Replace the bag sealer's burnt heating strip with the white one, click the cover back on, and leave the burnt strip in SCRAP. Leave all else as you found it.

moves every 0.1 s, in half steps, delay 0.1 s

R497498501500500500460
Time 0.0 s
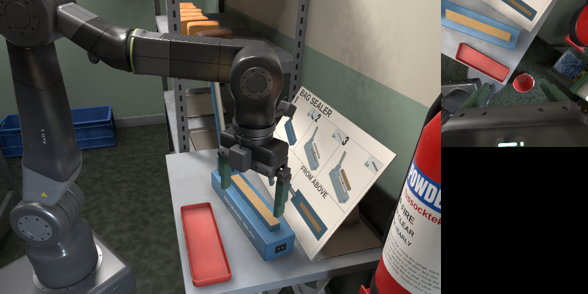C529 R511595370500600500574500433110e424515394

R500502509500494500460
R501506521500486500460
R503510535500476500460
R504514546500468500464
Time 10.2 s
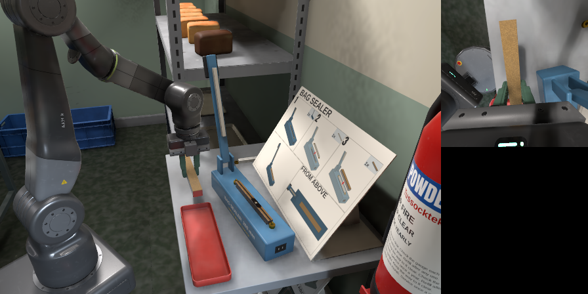C529 R474637451500600499597500525025e416515413

R486558538
R495548520
R497532505500500500515
R498516499
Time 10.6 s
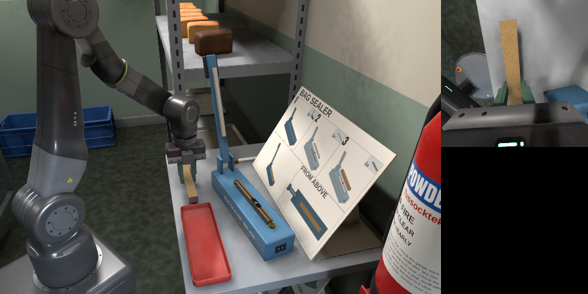C529 R472648458500600500597500523025e422518423

hold
hold
hold
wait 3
R501476498
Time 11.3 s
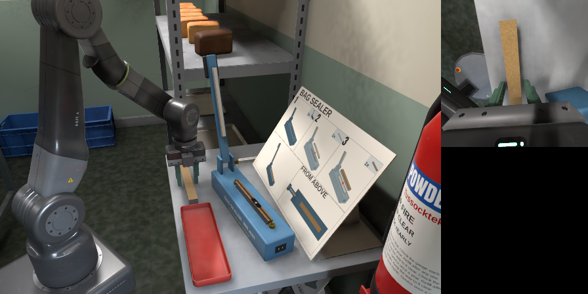C529 R472649458500600499597500523040e423519425

R501454494501500498492
R506440478501498498500
R514436458500496500500
R525440436500494500500
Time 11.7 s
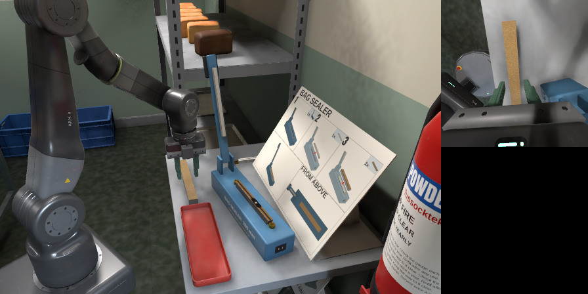C529 R473640455500600500597500524040e419517419

R532450420500494500500
R544464415500492500500
R556472418500492500500
R569480427498492499500
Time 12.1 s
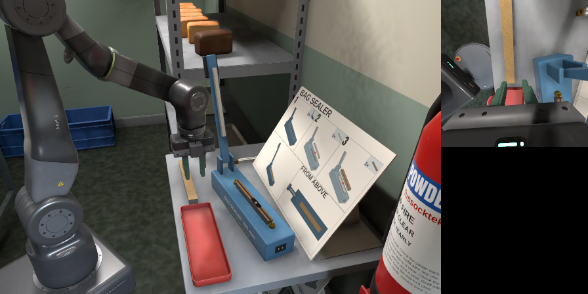C529 R481630438500600501596500529032e414514408

R580484437498492499500
R588490447498492499500
R593492452498492499500
R594494455498492499500
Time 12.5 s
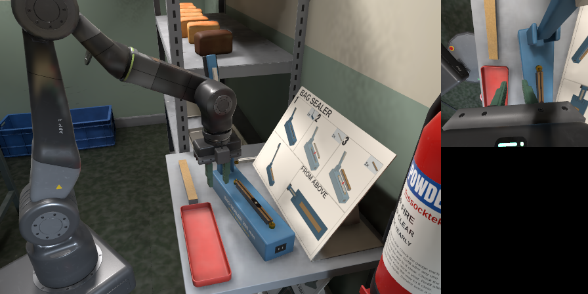C529 R498627425500600501594500535032e422515407

R587498458498494499500
R570500465498494499500
R552502476
R527500486
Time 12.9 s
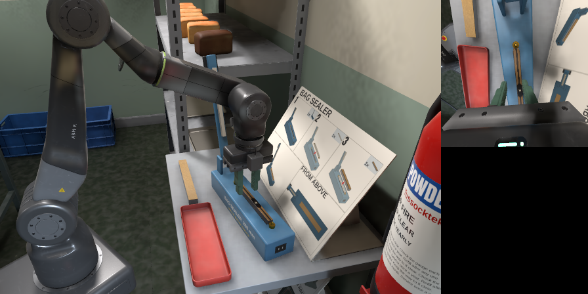C529 R515626417500600500592500539032e435519408

hold
hold
hold
R499514502500498500500
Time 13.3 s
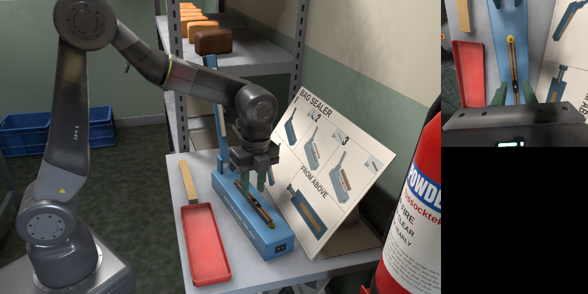C529 R517626416500600500592500539032e438520408

R499530502
R497534501
R497526501
R498514499
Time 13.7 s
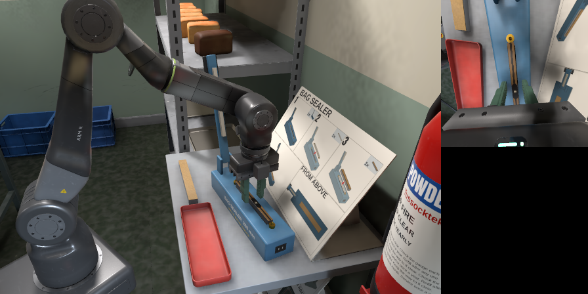C529 R517632416500600500592500540032e440521409

R498504499
hold
R497498501500500500468
hold
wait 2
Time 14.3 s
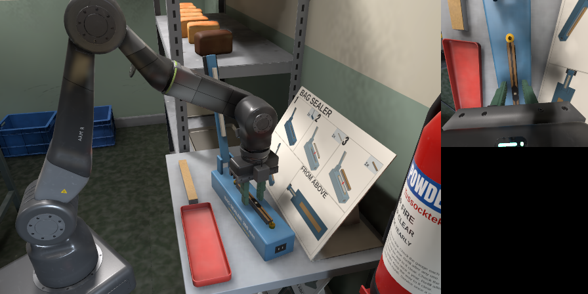C529 R517633416500600500592500540032e441522409

hold
hold
R498496499
R498482499
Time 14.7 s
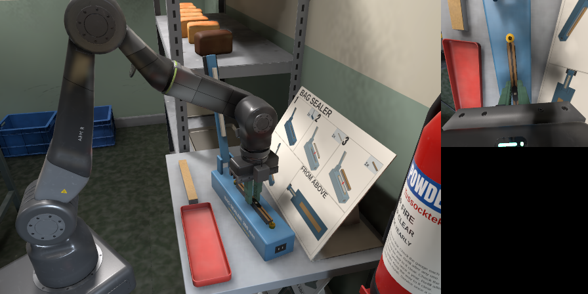C529 R517633416500600500592500540012e441522409

R495464497
R482452491501504498500
R467450481500506500500
R440464464500510500500
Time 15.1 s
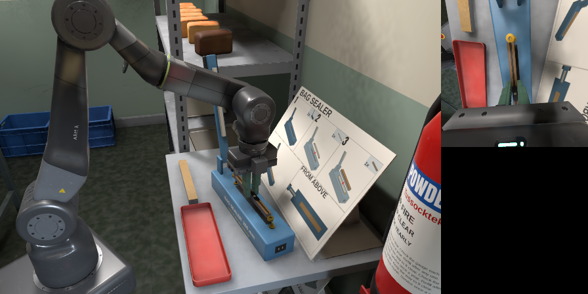C529 R515626415500600500592500538012e437520408

R417484451500516500500
R408512446500518500500
R412538448499516502500
R421560452499514502500
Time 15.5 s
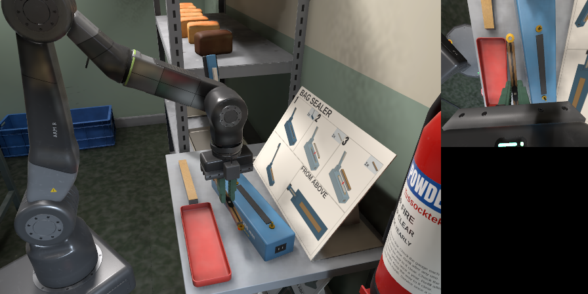C529 R498625405500600500596500528012e423515402

R431568459500512500500
R451564472500508500500
R474554485
R491532496
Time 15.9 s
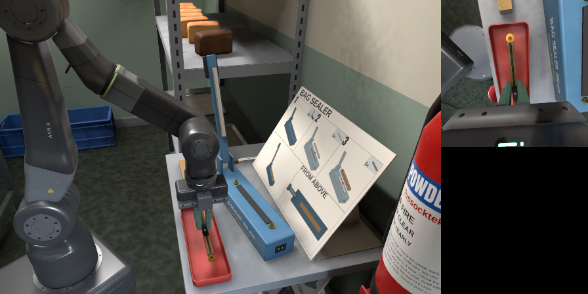C529 R486639397500600500598500521012e420515400

R496510500498502499500
hold
R500498500500500500500
hold
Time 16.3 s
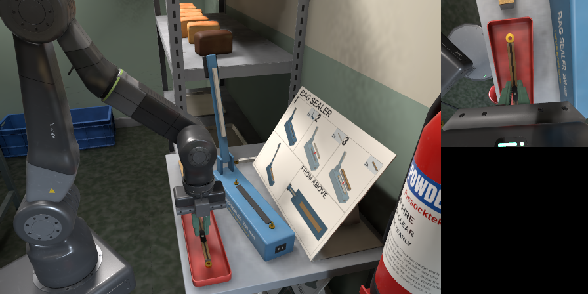C529 R485642397500600500598500520012e422515401

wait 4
R499500502
hold
hold
hold
R500514500
R500528500
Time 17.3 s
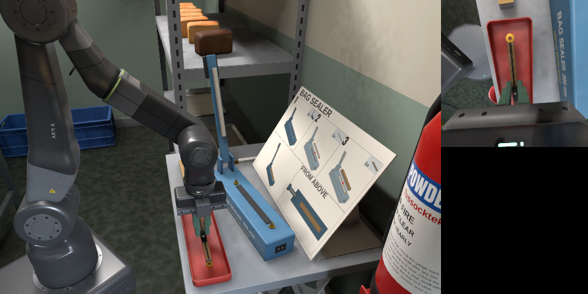C529 R485642397500600500598500520012e423515401

R499532502
R497524501500500500520
R497512501
R498504499
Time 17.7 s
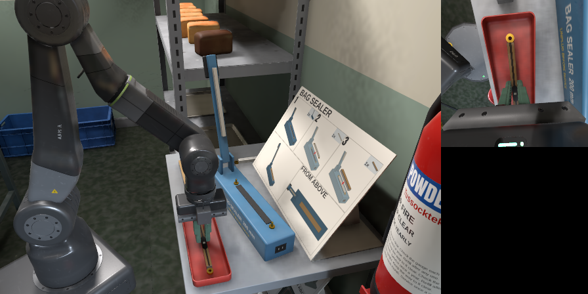C529 R486648397500600500598500520012e428517402

hold
hold
hold
hold
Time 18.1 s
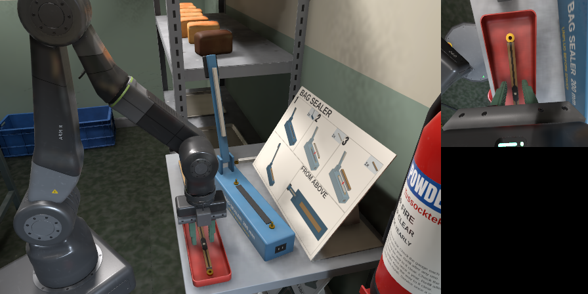C529 R485648397500600500598500520032e429517402

hold
R499478502
R498460504500502500500
R494458517503508499500
R490470533506518501500
R486476551511526501500
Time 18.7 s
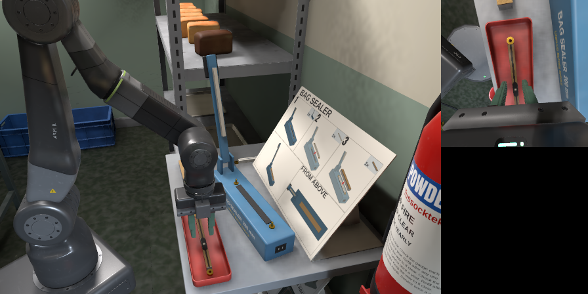C529 R485642398500600501598500518032e423515401

R483480561513532502500
R481482566513536500500
R483486567513536500500
R483492567513536500500
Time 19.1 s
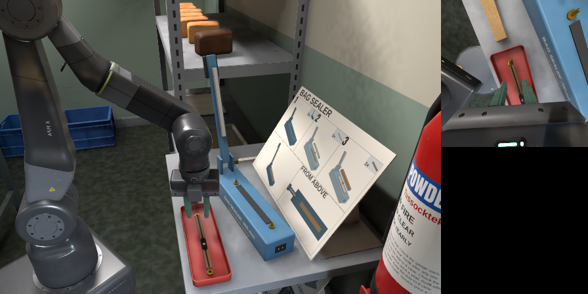C529 R482638411501600509600500495032e416514401

R484496568513536497500
R487498567513534495500
R487498567513534495500
R491498569513536495500
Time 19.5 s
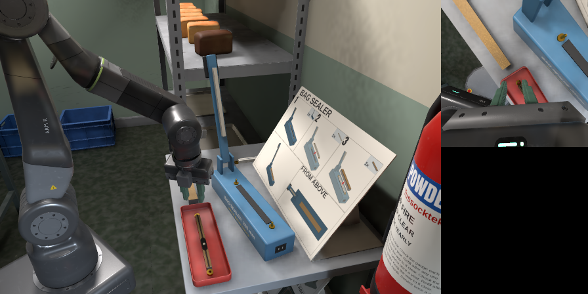C529 R479637425506598517595499469032e411513402

R493496570513536495500
R494496571512534495500
R496496572512534493500
R502498572511536492500
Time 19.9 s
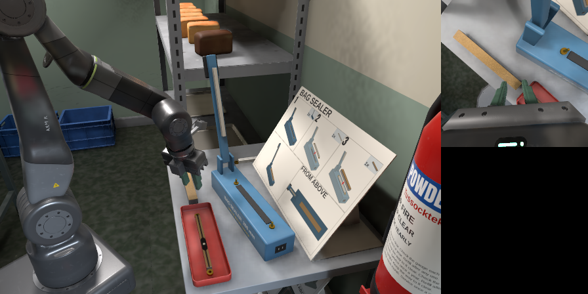C529 R478636440515596522584500446032e409513403

R504500573511536492500
R508504575511536492500
R512504575510536489500
R517504575510534489500
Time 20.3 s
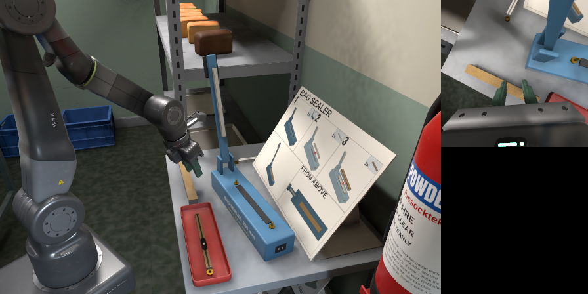C529 R479636456527593524567500426032e410514408

R519504574510532489500
R528508570507530490500
R537510565505528489500
R551514559505526489500
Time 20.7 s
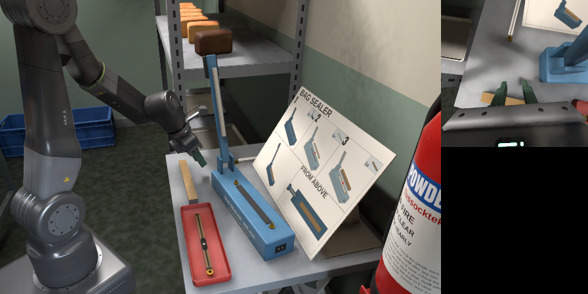C529 R483637471539590520547500412032e415516419

R563514553504524491500
R574514545504522493500
R580512537503518495500
R583510530503514495500
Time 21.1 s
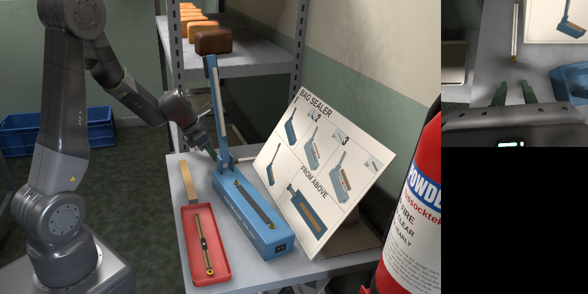C529 R496641483548587515530499405032e425522432

R584506523503512495500
R574504516502508496500
R556500512501506498500
R530498506
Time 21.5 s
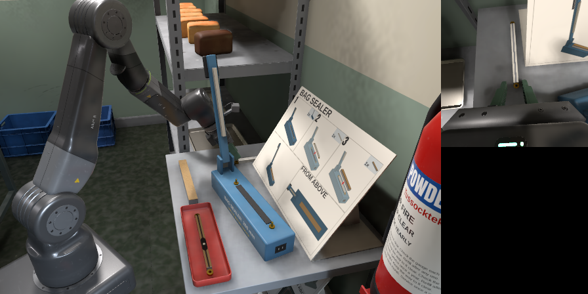C529 R513643488551585511522500402032e434528440

R511498501
hold
hold
R498498499
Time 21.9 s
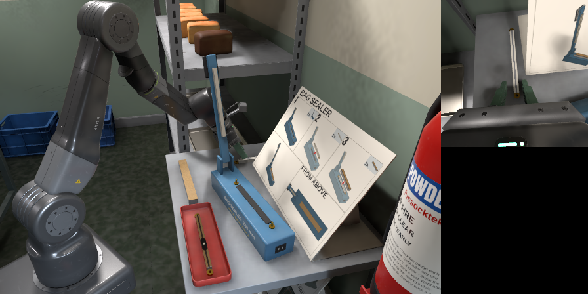C529 R517643489552585511520500402032e437530441

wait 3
R499498497
hold
hold
R498498499
R504496500
R517496502
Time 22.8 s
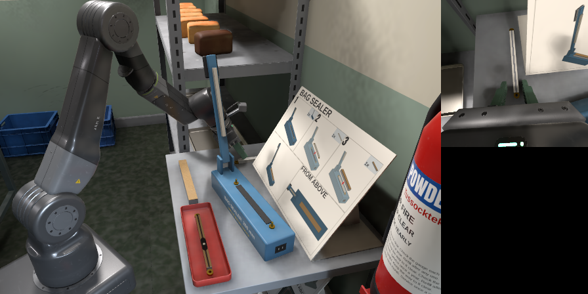C529 R517643489552585511520500402032e437529441

R522502500
R516514499
R507520499
R500524500
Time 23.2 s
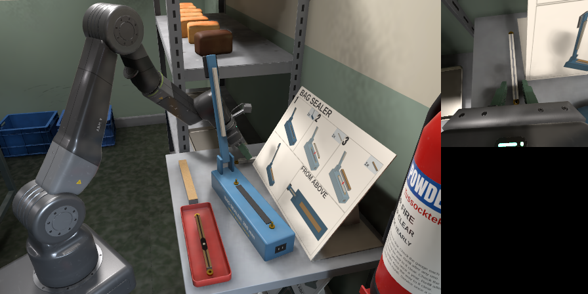C529 R521644489552585511520500402032e439531442

R498518499
R498508499
hold
hold
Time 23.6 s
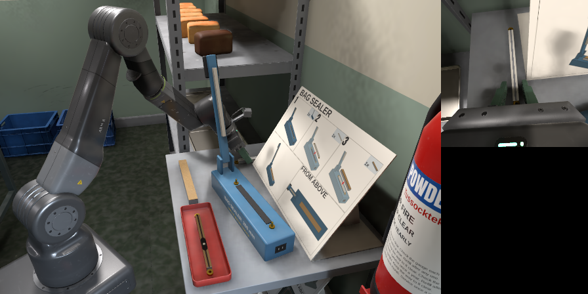C529 R521648490552585511520500402032e441533443

R498500499500500500468
hold
hold
hold
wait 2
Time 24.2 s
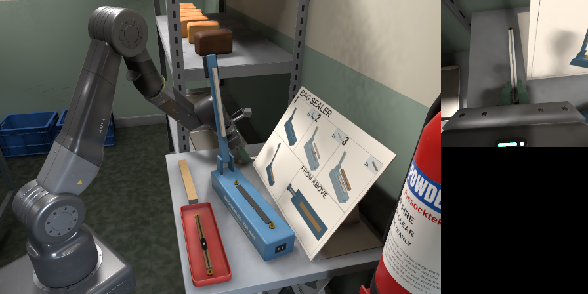C529 R521648490552585511520500402012e441533443

R495492497
R485480495500498500500
R463474493500492500500
R436476489499488502500
R418480485498484504500
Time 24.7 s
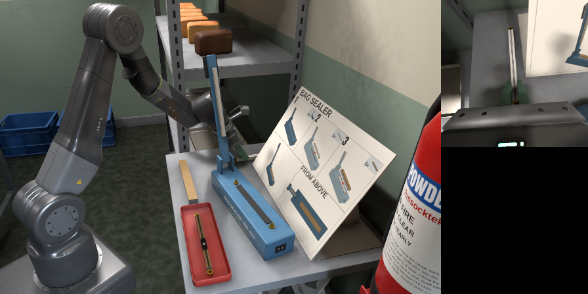C529 R517645489551585512523500403012e438530441

R414482480498482504500
R414484476498482504500
R416486472500480504500
R420484463499478506500
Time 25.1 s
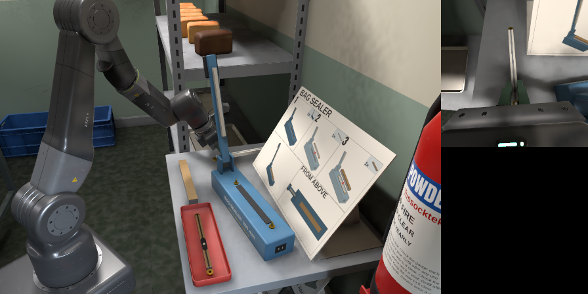C529 R500641485548586517535499406012e427523434

R426480451497476505500
R439476439497474505500
R457472428498472504500
R472472422496470503500
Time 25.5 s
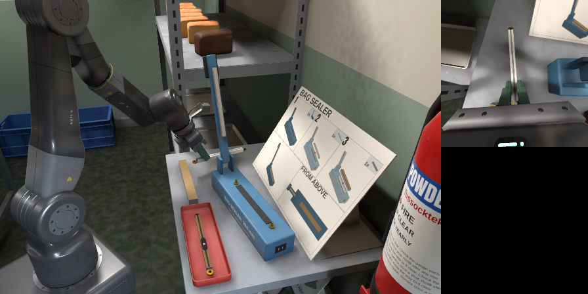C529 R484637476541588524551500414012e416517421

R477472420496466503500
R475472419496464503500
R472470415496462503500
R470472407496464503500
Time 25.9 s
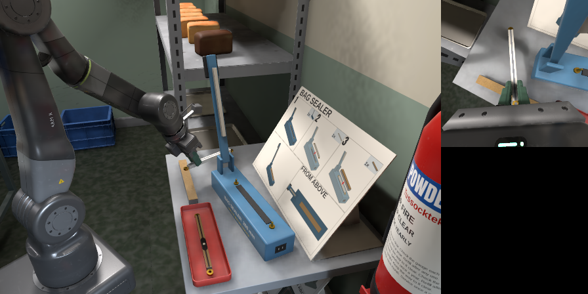C529 R479631459533589532570500429012e406513404

R470474398496468503500
R474476394494474504500
R482478391494478504500
R498482390494480504500
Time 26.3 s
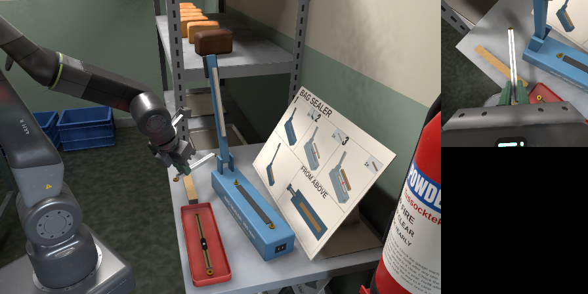C529 R472626438523590536585500447012e392513391

R520482392494478504500
R545482399492476503500
R567484413493474501500
R586486429495470502500
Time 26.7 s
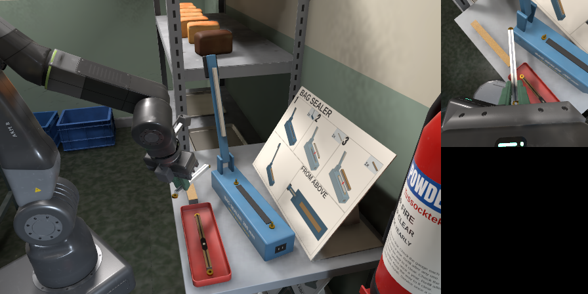C529 R475622416515592536593500462012e391513394

R597486443497466501500
R598490463500464500500
R587496487503464499500
R574504507507464499500
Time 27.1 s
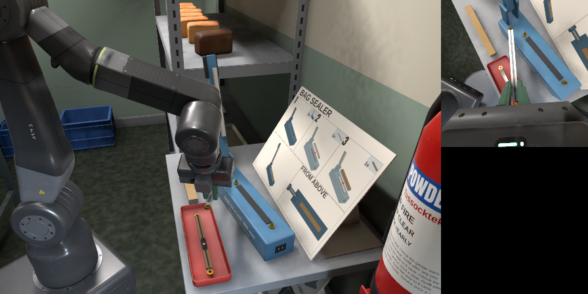C529 R494619403505593537599500486012e414513396

R562510519512464499500
R556514518513464500500
R556516509515464501500
R556516499514466503500
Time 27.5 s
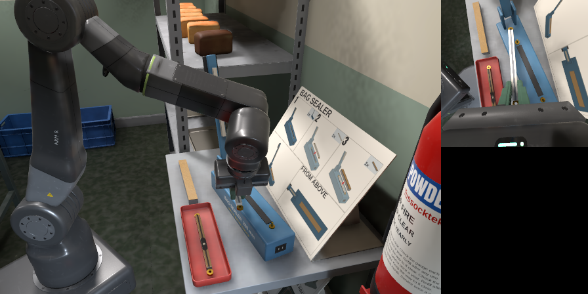C529 R508621406494590543599500513012e434518396

R557518492513468502500
R546518492508474502500
R530520493505482503500
R515516496504490500500
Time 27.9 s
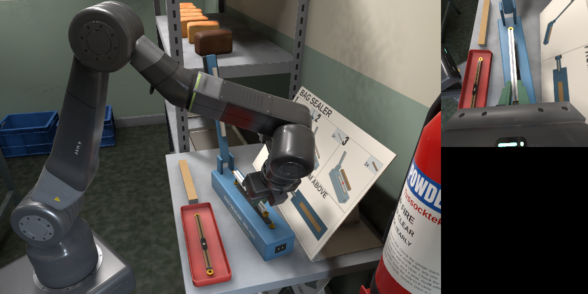C529 R520625405481586548593500536012e452526394

hold
R498500499
hold
hold
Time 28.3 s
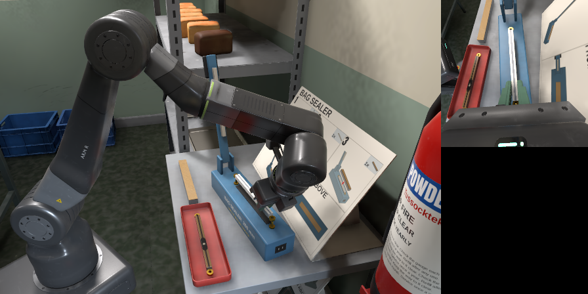C529 R522627404479585549592499540012e456529393

R498500499
R499504497
R499508497
R498510499
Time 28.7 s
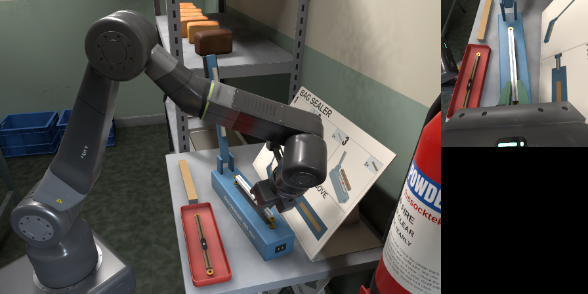C529 R523628404479585549592499540012e457529393

R497508501
R497508501
R497510501
R498510499
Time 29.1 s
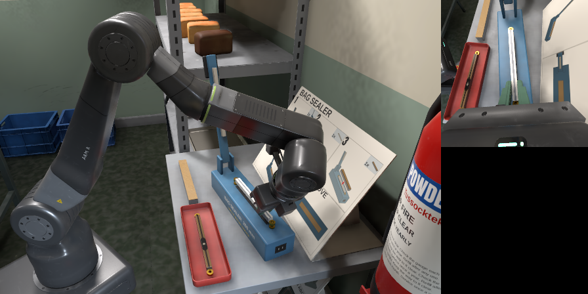C529 R523630404479585549592500540012e458530393

R498508499
hold
R497502501
hold
hold
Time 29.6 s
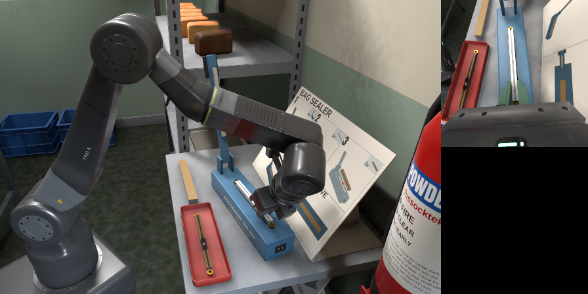C529 R523632404479585549592499540012e459530393

R497498501
hold
hold
hold
R498498499500500500520
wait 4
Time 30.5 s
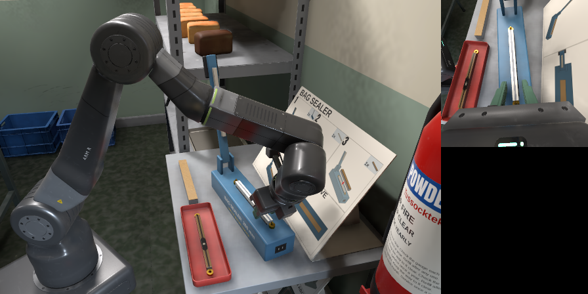C529 R523632403479585549592500540032e459530393

hold
R497490501500500500508
R496470503498500499500
R488452510496500498500
R471448523493502496500
